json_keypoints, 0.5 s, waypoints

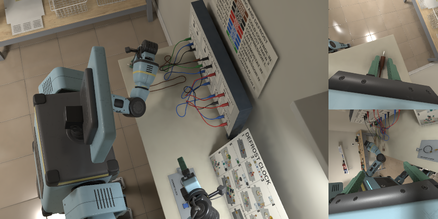R 407 -232 388, 2 84 -55, 23 -54 -81, 110. L 358 511 20, -43 25 -86, 52 86 -1, 23. Base. Camera 257 -527 1623, 10 41 -91, 96 -29 -2
{"right": {"points": [404.6, -332.3, 453.2, 391.7, -197.0, 440.3, 421.6, -266.7, 334.7]}, "left": {"points": [409.7, 480.8, 124.1, 368.7, 529.6, 20.2, 346.7, 493.0, 20.5]}, "base": [0.0, 0.0, 0.000]}

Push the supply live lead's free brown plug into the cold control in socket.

{"right": {"points": [404.5, -332.3, 453.4, 391.6, -197.1, 440.5, 421.6, -266.7, 334.9]}, "left": {"points": [408.1, 481.7, 112.7, 367.2, 530.5, 8.7, 345.2, 493.9, 9.0]}, "base": [0.2, 0.1, 0.000]}
